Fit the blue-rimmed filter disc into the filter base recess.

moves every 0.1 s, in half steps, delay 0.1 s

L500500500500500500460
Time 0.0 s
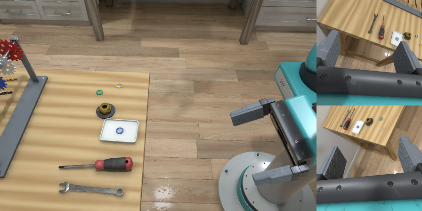C551 R522581444430542442449527582094 L536587299409540490485491598094

L488508510500500496460
L471522526500500491460
L454536542500500487460
L442546554502500483463
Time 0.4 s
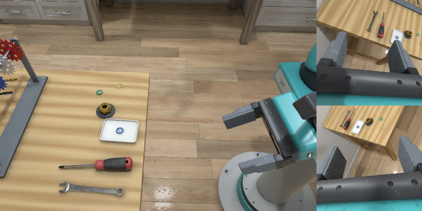C551 R522581444430542443449527582094 L532591303411544490485492598068

L434552561501502480500
L431556562502502479500
L431556562502502479500
L432556560500502478500
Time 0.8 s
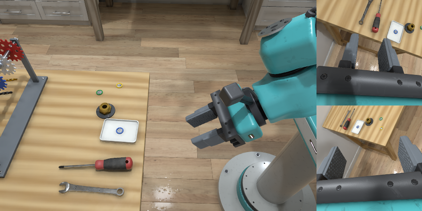C551 R522581444430542443449527582094 L518602316418557491484493598036

L429560561502502474500
L432560560502500474500
L430560559502500474500
L434560556502502474500
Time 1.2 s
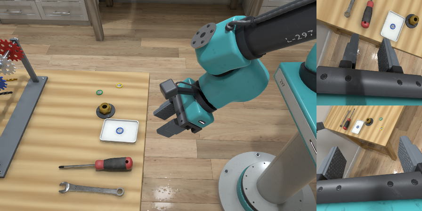C551 R522581444430542443449527582094 L502615330431571491483496598036

L433564554502502474500
L432566556502502474500
L434566552503502477500
L433570549503502477500
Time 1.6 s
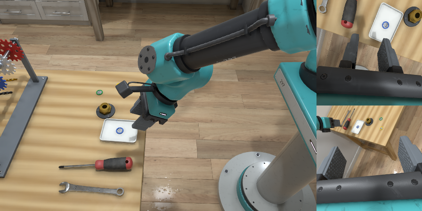C551 R522581444430542443449527582094 L488629342446584492483498599036

L438572543502502479500
L443570539503502481500
L456562525501500485500
L467556513500500487500
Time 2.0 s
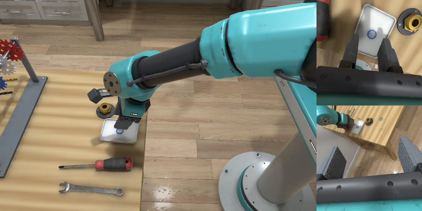C551 R522581444430542443449527582094 L475644351459591494484499599036

L480536504501500489500
L493514501
hold
hold
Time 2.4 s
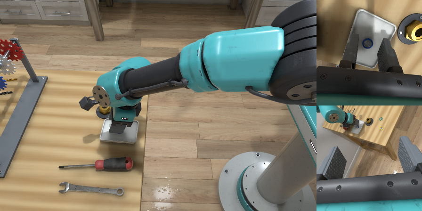C551 R522581444430542442449527582094 L471651352465594494484500599036

L498502499499500502494
L494512499
L490524497
L490528497
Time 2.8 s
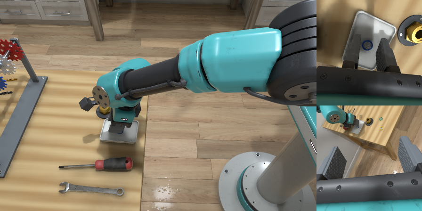C551 R522581444430542442449527582094 L470652352464593494484500599030

L496524500
L498518499
L498512499
L500506500
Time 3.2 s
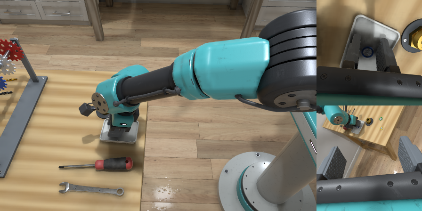C551 R522581444430542442449527582094 L469657352464593494484500599030

L500502500
hold
hold
L500502500500500500488
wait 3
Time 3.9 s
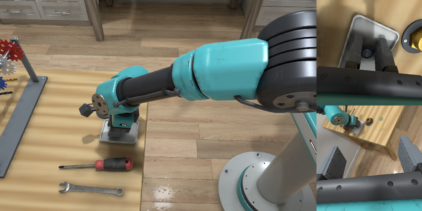C551 R522581444430542442449527582094 L469657352464593494484500599022

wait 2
L499492502
L497476505501502498500
L488460519502502496500
L476452539501502494500
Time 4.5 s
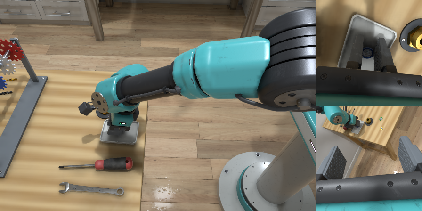C551 R522581444430542442449527582094 L469655353465593495485500599022

L466460559500506491500
L460476572502508487500
L462496568503508486500
L471512555503508486500
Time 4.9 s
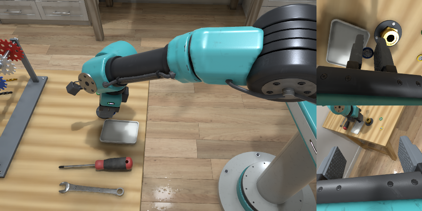C551 R522581444430542443449527582094 L462647364472596496488500599022

L482516531501506489500
L493508514
hold
hold
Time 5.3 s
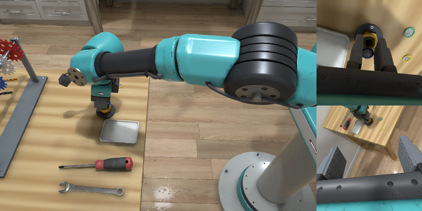C551 R522581444430542443449527582094 L458649372479598498493500600022

hold
L494508499
L489516499
L491518500
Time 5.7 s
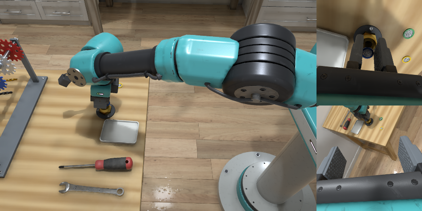C551 R522581444430542442449527582094 L457651372479598498492500600022

L494512499
L496510498
L498508499
L496504500
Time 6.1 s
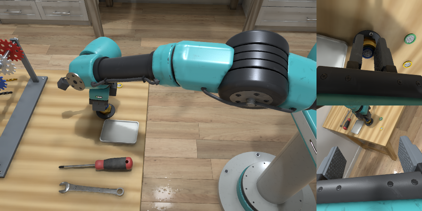C551 R522581444430542442449527582094 L456653372479598498492500600022

hold
L494504499500500500500
hold
L496504498
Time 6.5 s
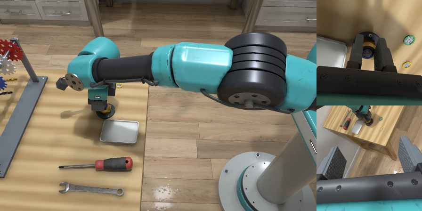C551 R522581444430542442449527582094 L455653372480598498493500600022

hold
hold
L496504500499500502510
L496504498499500502507
hold
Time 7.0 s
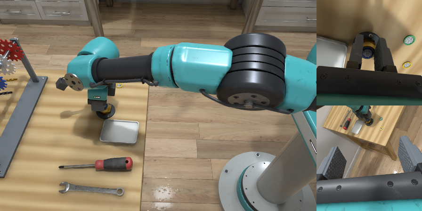C551 R522581444430542442449527582094 L455653372480598498493500600026

hold
L499494502
L499476502499500506500
L504450500499500511521
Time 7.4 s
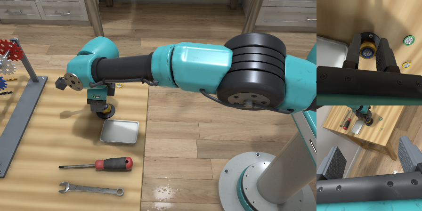C551 R522581444430542442449527582094 L455652372479598498493500600029

L509430500499500511500
L514424503499500511500
L517428502499500511500
L518436500499500511500
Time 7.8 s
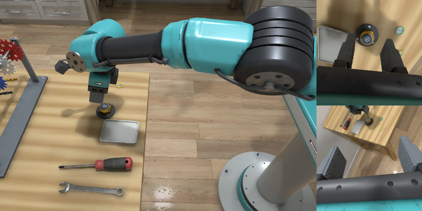C551 R522581444430542442449527582094 L457637372470595498493500600050

L517450502499500511500
L514464503
hold
L501500498500500500500
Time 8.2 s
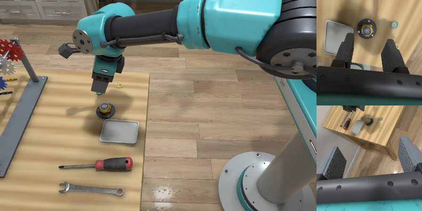C551 R522581444430542442449527582094 L460627372465593497493500600050

hold
hold
hold
hold
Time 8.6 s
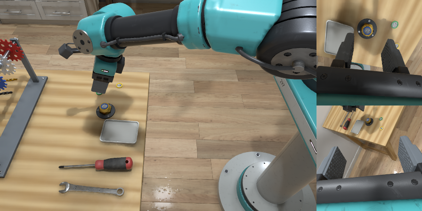C551 R522581444430542442449527582094 L460627372464593497493500600050

hold
hold
hold
hold
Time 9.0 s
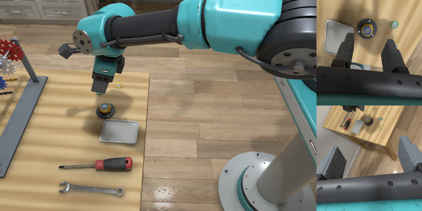C551 R522581444430542442449527582094 L460627372465593497493500600050

done
